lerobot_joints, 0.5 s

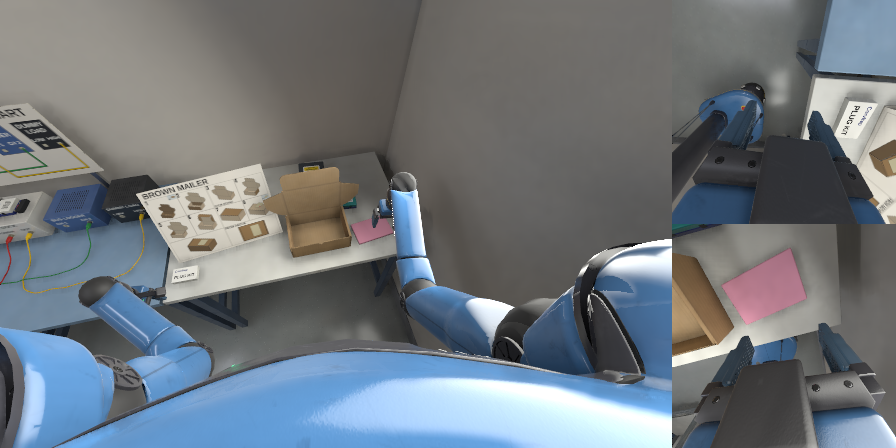R joints 5 17 88 0 -101 -5, 550 -257 143, 7 0 -100, 0 -100 0, 94. L joints 52 11 85 0 -96 37, 339 554 79, 0 0 -100, 100 -2 0, 75. Torso joints 830. Base. Camera 97 -8 901, 52 -6 -85, -12 -99 0
{"right_j1.pos": 5.1, "right_j2.pos": 17.1, "right_j3.pos": 88.0, "right_j4.pos": 0.2, "right_j5.pos": -101.4, "right_j6.pos": -5.0, "right_grip.pos": 100, "left_j1.pos": 52.5, "left_j2.pos": 11.2, "left_j3.pos": 85.0, "left_j4.pos": 0.0, "left_j5.pos": -96.0, "left_j6.pos": 36.5, "left_grip.pos": 80, "t1.pos": 830.0, "forward.pos": 0.0, "left.pos": 0.0, "turn_left.pos": 0.0}

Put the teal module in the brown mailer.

{"right_j1.pos": 5.1, "right_j2.pos": 17.0, "right_j3.pos": 88.3, "right_j4.pos": 0.2, "right_j5.pos": -101.5, "right_j6.pos": -5.0, "right_grip.pos": 100, "left_j1.pos": 52.6, "left_j2.pos": 11.1, "left_j3.pos": 85.0, "left_j4.pos": 0.1, "left_j5.pos": -96.0, "left_j6.pos": 36.4, "left_grip.pos": 80, "t1.pos": 830.0, "forward.pos": 80.6, "left.pos": -29.0, "turn_left.pos": 2.7}
